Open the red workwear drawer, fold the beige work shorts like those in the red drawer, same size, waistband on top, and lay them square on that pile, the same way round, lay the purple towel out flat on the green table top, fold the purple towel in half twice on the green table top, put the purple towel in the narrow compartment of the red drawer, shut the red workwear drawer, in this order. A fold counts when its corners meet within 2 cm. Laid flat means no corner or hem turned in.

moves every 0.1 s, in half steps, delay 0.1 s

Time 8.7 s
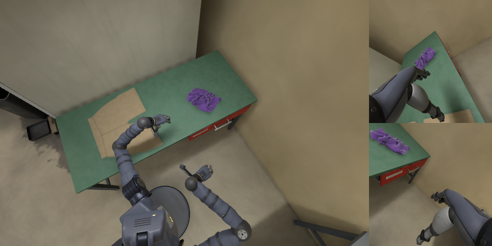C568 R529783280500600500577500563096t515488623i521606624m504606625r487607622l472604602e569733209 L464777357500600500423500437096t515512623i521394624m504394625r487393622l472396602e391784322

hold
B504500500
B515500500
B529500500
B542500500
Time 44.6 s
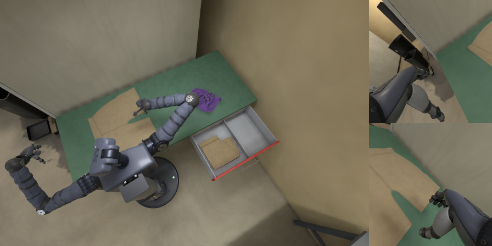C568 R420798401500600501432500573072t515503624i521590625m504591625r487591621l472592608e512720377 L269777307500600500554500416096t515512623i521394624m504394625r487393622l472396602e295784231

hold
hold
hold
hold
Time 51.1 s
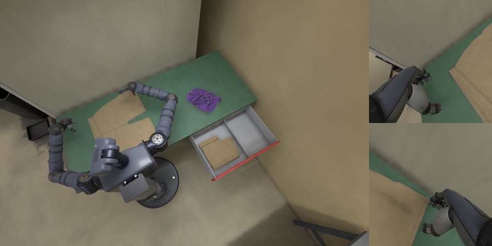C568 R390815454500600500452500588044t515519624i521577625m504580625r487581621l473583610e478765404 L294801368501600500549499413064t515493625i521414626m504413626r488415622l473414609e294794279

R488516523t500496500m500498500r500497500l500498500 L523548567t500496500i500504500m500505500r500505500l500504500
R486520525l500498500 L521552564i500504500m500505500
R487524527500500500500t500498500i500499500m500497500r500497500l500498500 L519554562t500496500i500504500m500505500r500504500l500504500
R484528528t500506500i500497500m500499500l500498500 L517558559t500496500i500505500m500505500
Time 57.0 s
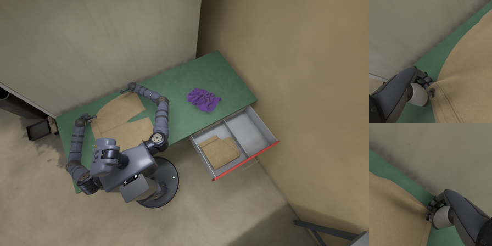C568 R382838468499600501452499588001t517544621i520559624m504560624r487558622l473560610e462776404 L302837392499600501548501412002t517454620i521437625m504437625r488441622l472439609e308807292

R502510497t500509496i500492497m500496499r500498500 L500512496t502480489i499520492m500511496r500502500l500502500
R503510495t502520490i500486495m500493498 L502512494t503475485i499523490m501512495
Rt503525486i499482493m501492497 L502512494t503475485i499524490m501512495
R502510497t503528484i499480492m501492497r500499500l500499500 L503512495t503475485m501513495r500501500l500501500
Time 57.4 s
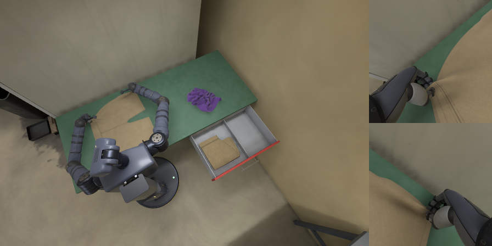C568 R383838467499600501452499588000t517545621i521559624m504557623r487556622l473558609e462776404 L302837391499600501548501412001t519453619i524438625m505438625r488443622l472441609e307808291

R502510497t504529483i499479491m501492497r500498500l500498500 Lt502474485i496524490r500501500
R502510497t504530482i499478491m500491497 L504512498t501474484i494525490r500502500l500501500
R500512496i496477490m500490496r500498500l500498500 L502512497t501473484m500513494l500501500
R502510497t504530482r500498500l500498500 L502510497m500514494r500502500l500502500
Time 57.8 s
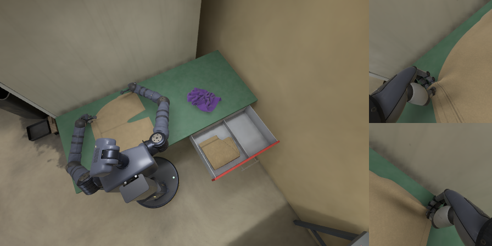C568 R383838467499600501452499588000t516546621i520559625m504555624r487554622l473556610e463776404 L302838390499600501548501412000t519452619i532442625m505442624r488445622l472443609e307808290

Rt505530481i500475489 L501510498t502474484i488520491
Rt504531481m500490495l500498500 Li488521491r500502500l501502500
R500510500r500499500 Lt503474484i491523490
Rm501490496 Li497527488m501511495
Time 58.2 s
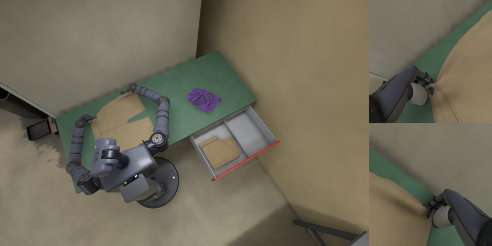C568 R383838466499600501452499588000t517547621i522559625m503555624r487552622l473554610e463776404 L303837390500600501548501412000t516451619i522438626m503443624r488447622l473445609e307808290

Rr500499500 Ll500501500
Lt504474484
Li497528488
Ri498474489m500490495
hold
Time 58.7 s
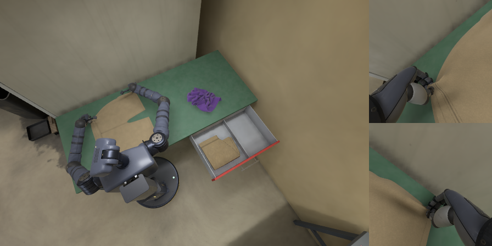C568 R383837466499600501452499588000t517546621i521559626m504554624r487552622l473554610e463776404 L303837390500600501548501412000t516450619i522438626m503443624r488447622l473446609e307808290

R502508501t504532480r500499500l499499500
R502506501i498474488m501490495 L498510499m502512495r500501500
R503500499l500499500 L498506499
R502490497m501489495r500499500 L499498497
R502478494498500499500l500499500 L500490496497500498500
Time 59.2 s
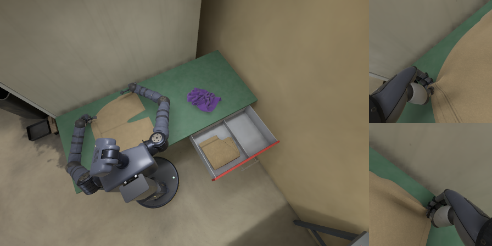C568 R384837466500600500452500588000t516547621i523558626m503554624r487550622l473553610e464775404 L303837390500600500548500412000t516450619i522438626m504443625r488448622l473446609e307808290

R505464489 L503480492
R510458485t505532480 L505472489t504473483
R511456479502500501500i496473488 L509472487502498501500i497529487l500501500
R512458477 L509474487
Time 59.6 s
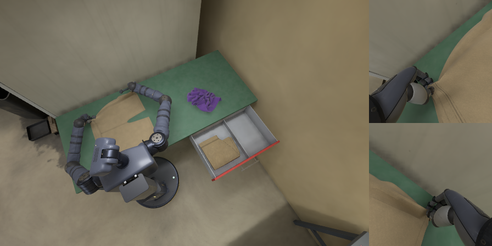C568 R385829463500600500452500588000t516549621i523559626m503553624r487550622l472552610e469771405 L304832388500600500548500412000t516450619i523438627m504443625r488448622l472446609e306807290

R515462474502500501500r500499500l500499500 L507478485502500501500
R515462474502500501500i496473487 L507478485503500502500
R516464472502500501500 L508480484
R515466469502500501500 L508482484502500501500
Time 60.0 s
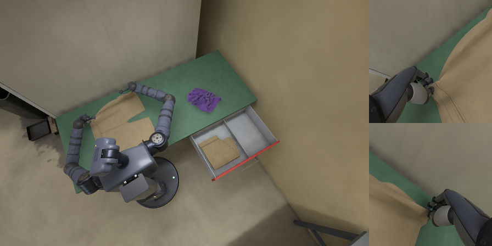C568 R388820457499600502452498588000t516549621i522559627m502553624r487549622l472551610e476768404 L305827385499600502549502413000t517450619i523438627m504443625r488448622l472447609e305806288

R517466470502500501500 L508482484502500501500
R517464470502500501500i497472487 L510482485502500501500
R515464469502500501500 L508480484502500501500
R514464471502498501500m502490495 L508480484502500501500
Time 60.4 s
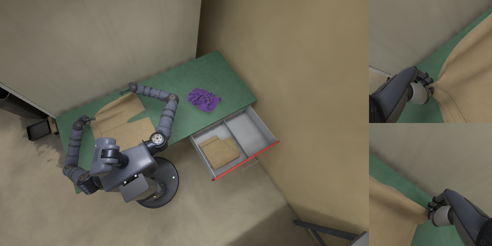C568 R392813451498600504452496588000t516549621i522559627m502553624r487549622l472551610e482765403 L307824382498600503549504413000t517450619i523438627m504442625r488448622l472447609e304806285

R516464472502498501500 L508480484502500501500
R517466470502500501500 L510480485502500501500
R517466470 L508480484502500501500
R516464472502500501500 L509482482502500501500
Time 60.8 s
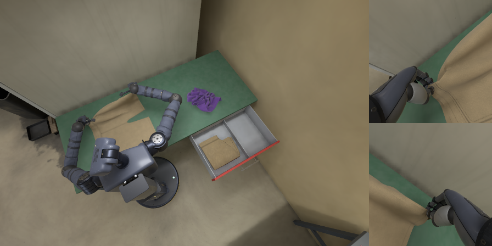C568 R395806445497600505452494587000t516549621i522559627m502553624r487549622l472551610e487763402 L309819379497600505549505413000t517450619i523438627m504442625r488448622l472447609e303806284

R515464469 L509482482503500502500
R515466469502500501500 L509482482
R517466470502500501500 L509482482502500501500
R517468470502500501500 L511482483
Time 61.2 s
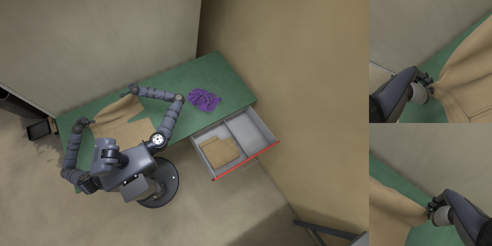C568 R398798439496600507452492587000t516549621i522559627m502553624r487549622l472551610e492760400 L311815375496600507548508413000t517450619i523437627m504442625r488448622l472447609e302805282

R515474474502500501500 L509484487502500501500
R511478479 L505488489
R507484485 L504494491
R503490492 L503496495
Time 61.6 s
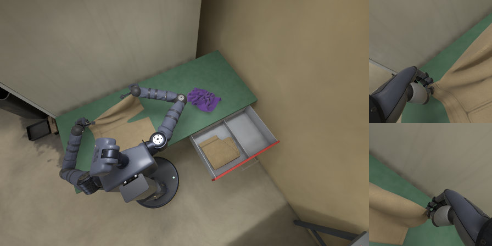C568 R401793434495600508452491587000t516549621i522559627m502553624r487549622l472551610e495758399 L312813372495600507548509413000t517450619i523437627m504442625r488448622l472447609e301805280

L501498498
R501500498
hold
hold
hold
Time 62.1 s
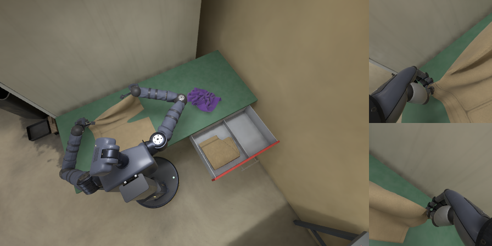C568 R401793433495600508452491587000t516549621i522559627m502553624r487549622l472551610e495758399 L313813372495600507548509413000t517450619i523437627m504442625r488448622l472447609e301805281

hold
L500500500502500501500
hold
hold
hold
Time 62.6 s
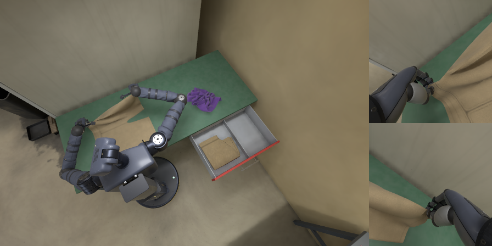C568 R401793433496600508452491587000t516549621i522559627m502553624r487549622l472551610e495758399 L313813372495600508548509413000t517450619i523437627m504442625r488448622l472447609e301805280

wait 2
R501496498502500501500 L501498498
R503494495 L500496496
R507488490 L502492494
R510484485502500501500 L504490491502500501500
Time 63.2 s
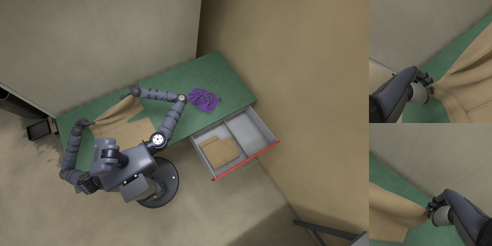C568 R402792432495600508452490587000t516549621i522559627m502553624r487549622l472551610e496758399 L313812372495600508548509413000t517450619i523437627m504442625r488448622l472447609e301805280

R511478479 L506488487503500502500
R514474475503500502500 L505486484
R516472472 L505484484504500500500
R516472472504500500500 L505484484
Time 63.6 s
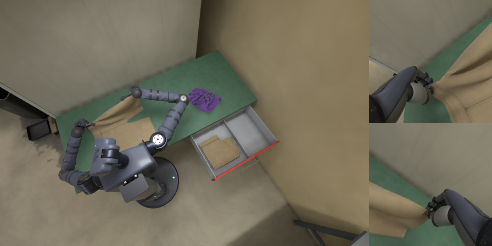C568 R404787428494599511452488587000t516549621i522559627m502553624r487549622l472551610e499757397 L314809369494599511548512413000t517450619i523437627m504442625r488448622l472447609e301804278

R515474469 L508486484503500502500
R515476469503500502500 L509486482
R517478470 L508488481503500502500
R517478470503500502500 L508488481e493492486
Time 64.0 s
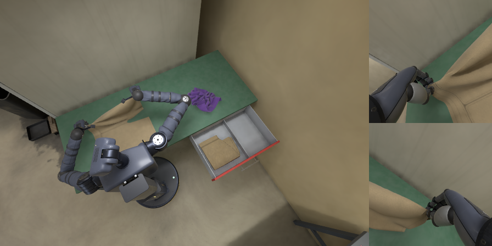C568 R408782421493599513452485587000t516549621i522559627m502553624r487549622l472551610e503755395 L316806365493599513548515413000t517450619i523437627m504442625r488448622l472447609e300804276

R516478468 L509488482503500502500
R516478468503500502500 L509488482
R516480468 L509490482503500502500
R518482469502500501500 L508490481
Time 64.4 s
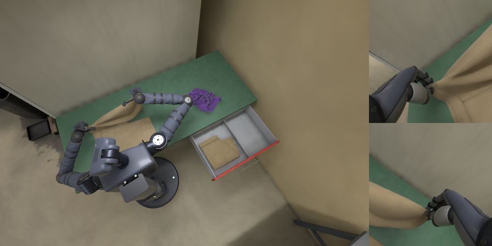C568 R411777415491598516452482586000t516549621i522559627m502553624r487549622l472551610e506754393 L317804362491598515547518414000t517450619i523437627m504442625r488448622l472447609e299803273

R516484472502500501500 L506492483502500501500
R511488479 L506494487502500501500
R507492485502500501500 L505496492
R504496491 L503498495
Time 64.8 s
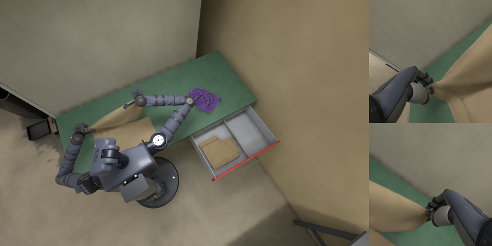C568 R414774410490598517453480586000t516549621i522559627m502553624r487549622l472551610e508753392 L319803359490598516547519414000t517450619i523437627m504442625r488448622l472447609e298803272

hold
hold
hold
hold
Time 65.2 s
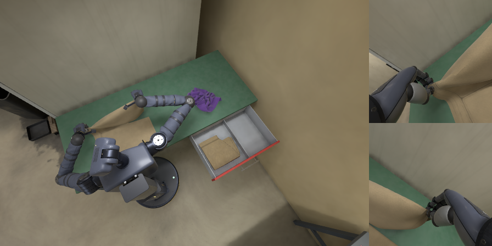C568 R414774409490598517453480586000t516549621i522559627m502553624r487549622l472551610e508753392 L319803359490598516547519414000t517450619i523437627m504442625r488448622l472447609e298803272

hold
hold
hold
hold
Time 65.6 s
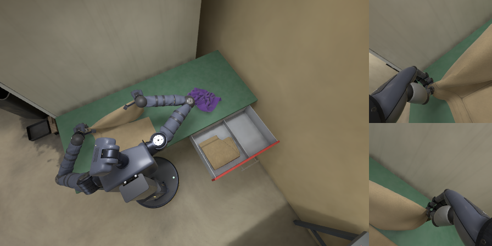C568 R414774409490598517453480586000t516549621i522559627m502553624r487549622l472551610e508753392 L319803359490598516547519414000t517450619i523437627m504442625r488448622l472447609e298803272

hold
hold
hold
hold
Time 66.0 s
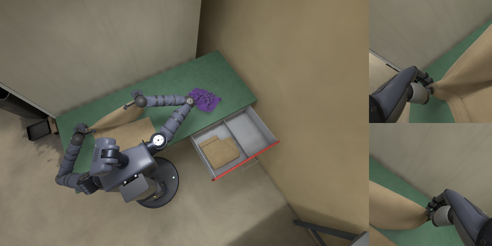C568 R414774409490598517453480586000t516549621i522559627m502553624r487549622l472551610e508753392 L319803359490598516547519414000t517450619i523437627m504442625r488448622l472447609e298803272

hold
L498498499
R499498502 L497498501 B499500499
R498498503 L496500502 B498500499
R495498504 L496500502503498499500 B497500498
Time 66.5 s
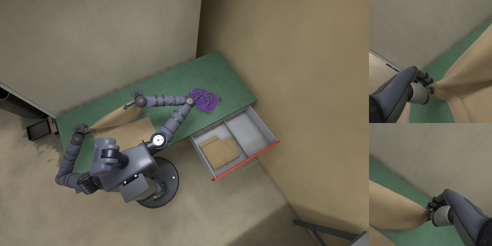C568 R414774409490598517453480586000t516549621i522559627m502553624r487549622l472551610e508753392 L319802359490598516547519414000t517450619i523437627m504442625r488448622l472447609e299803272

R494500506 L495498504 B496500498
R493500507 L492498505 B495500497
R490500508 L491500506 B494500496
R488500511500498500500 L490500508 B493500495
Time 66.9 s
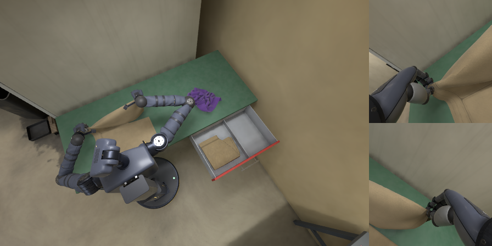C568 R414774409491598517453480586000t516549621i522559627m502553624r487549622l472551610e508753390 L319802359491598517547520414000t517450619i523437627m504442625r488448622l472447609e300803271

R487498513 L487498508 B492500495
R484498514500498500500e491492506 L486498507500498500500 B491500495
R481498514 L484500506 B491500495
R479498515502498501500 L483500508500498500500 B490500494
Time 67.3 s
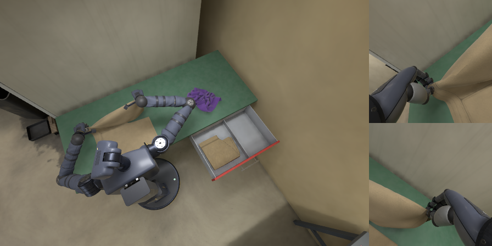C568 R415774410491598517453481586000t516549621i522559627m502553624r487549622l472551610e509752388 L319802359491598517547519414000t517450619i523437627m504442625r488448622l472447609e301802270

R477500516 L482500510500496500500 B489500493
R478500519500498500500 L482498512 B488500493
R477498521500496500500 L481498511502498501500 B487500493
R474498521 L478500512502498501500 B487500492
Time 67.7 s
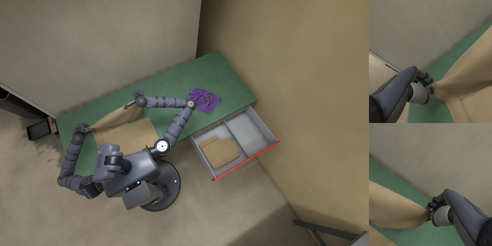C568 R415774410491598517454481586000t516549621i522559627m502553624r487549622l472551610e510752384 L320802360491598517547519414000t517450619i523437627m504442625r488448622l472447609e304802269

R473498520502498501500 L476500511500496500500 B486500491
R470500524502498501500 L475500513500496500500 B486500491
R470500524500496500500 L475498513500496500500 B485500491
R469500523500496500500 L475498513 B484500491
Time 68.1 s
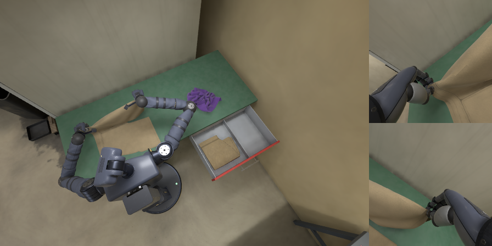C568 R415774410491598518454480586000t516549621i522559627m502553624r487549622l472551610e510752380 L320803360491598517546519414000t517450619i523437627m504442625r488448622l472447609e306801268

R468498524500496500500 L475500513500496500500 B484500491
R465498525 L474500511 B484500490
R465498528502496501500 L471500515502496501500 B483500490
R465500528502496501500 L471500515502496501500 B483500490
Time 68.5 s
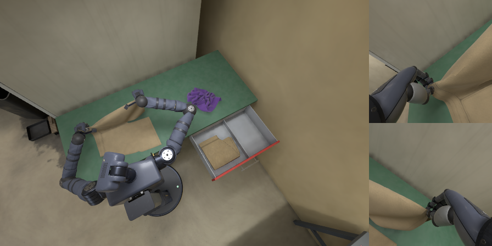C568 R415774410491598517454481587000t516549621i522559627m502553624r487549622l472551610e510752374 L320802360491598517546519413000t517450619i523437627m504442625r488448622l472447609e309800266

R466498526502496501500 L472498513500496500500 B483500490
R464498527500496500500 L470498514500496500500 B483500489
R463500528500496500500 L469500515502496501500 B482500489
R463500528500496500500 L470500514502494501500 B482500489
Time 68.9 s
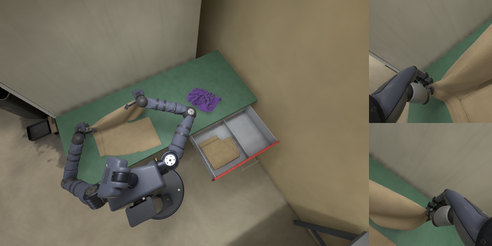C568 R416774410491598517454481586000t516549621i522559627m502553624r487549622l472551610e509752368 L320802361491598517546520413000t517450619i523437627m504442625r488448622l472447609e313799264

R464498527502496501500 L471498512500494500500 B483500490
R462498525502496501500 L471498512500496500500 B483500490
R461500527500496500500 L468500513500496500500 B482500490
R464500527500496500500 L468500513500496500500 B482500489
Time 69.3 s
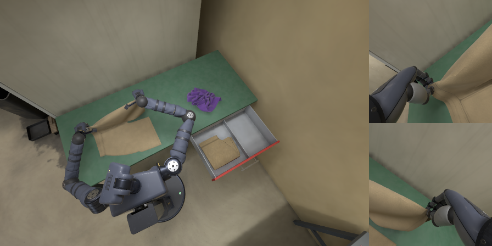C568 R416774410491598517453481586000t516549621i522559627m502553624r487549622l472551610e508752362 L320803360491598517546519414000t517450619i523437627m504442625r488448622l472447609e316798262

R465498525502496501500 L471498512502496501500 B483500489
R466498526502496501500 L472498513502496501500 B484500490
R464500527 L471500512500496500500 B484500491
R462500525500496500500 L469500511500494500500 B484500491
